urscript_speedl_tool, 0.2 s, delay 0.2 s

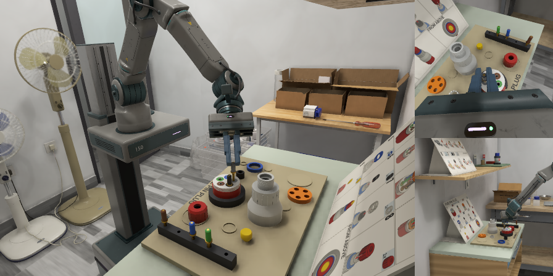R 45 278 535, -2 64 -77, -100 0 3, 9. Camera 394, -2 38 93, 100 6 0

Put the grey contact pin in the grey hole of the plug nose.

speedl(in_tool([-0.023, -0.001, 0.020, 0.00, 0.00, 0.00]), a=5)
rq_move(240)
